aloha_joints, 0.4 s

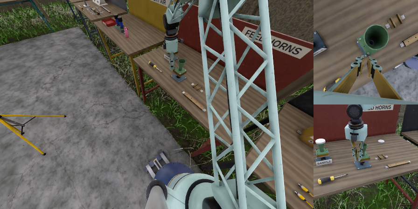R joints -34 50 77 -9 55 103, 815 480 115, 5 -13 -99, -90 -45 1, 13. Torso joints 143. Camera 43 241 710, 49 25 -84, 45 -89 0
[-0.597, 0.880, 1.346, -0.161, 0.954, 1.800, 0.08, 0.143]

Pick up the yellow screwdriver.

[-0.626, 0.929, 1.224, -0.113, 1.016, 1.286, 0.32, 0.143]
